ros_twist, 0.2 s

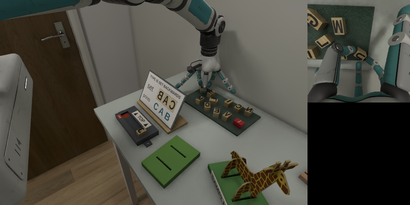R 736 248 33, 0 0 -100, 67 74 -1, 40, tips 0 -28 146, 112 -36 130, 16 23 147, -16 22 147, -112 -36 130. Base. Camera 267 -270 482, 31 73 -61, 89 -45 -7

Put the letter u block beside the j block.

twist: {linear: {x: 0.000, y: 0.000, z: 0.000}, angular: {x: 0.00, y: 0.00, z: 0.00}}
gripper: {position: 0.032}
thumb: {thumb_x: 0.000, thumb_y: 0.024, thumb_z: 0.001}
index: {index_x: -0.005, index_y: -0.001, index_z: 0.006}
middle: {middle_x: -0.016, middle_y: -0.026, middle_z: 0.000}
ring: {ring_x: 0.015, ring_y: -0.020, ring_z: 0.000}
little: {little_x: 0.005, little_y: -0.001, little_z: 0.006}
cmd_vel: {linear: {x: 0.000, y: 0.000}, angular: {z: 0.00}}
